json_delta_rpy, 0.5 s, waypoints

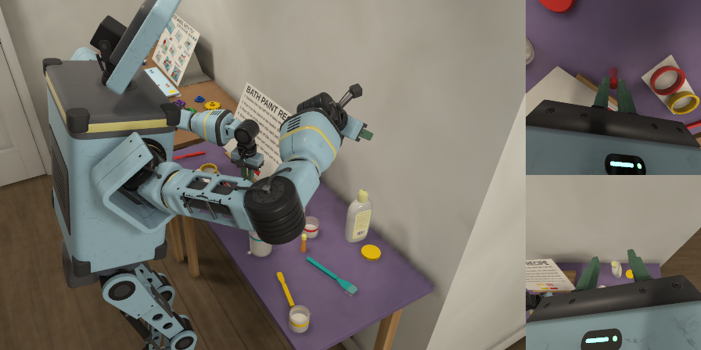R 560 -307 487, 80 16 -58, 21 -98 2, 50. L 454 126 71, -1 0 -100, -54 84 1, 15. Base. Camera -166 -1076 1127, 39 69 -61, 87 -49 0

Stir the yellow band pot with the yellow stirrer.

{"right": {"position": {"x": 0.3, "y": 0.1, "z": 0.3}, "rotation": {"roll": -0.5, "pitch": 0.0, "yaw": -0.1}}, "left": {"position": {"x": -0.1, "y": 0.0, "z": -2.9}, "rotation": {"roll": 0.0, "pitch": 0.0, "yaw": -0.1}, "grip": 0.30}, "base": {"forward": 0.0, "left": -0.2, "turn_left": 0.0}}
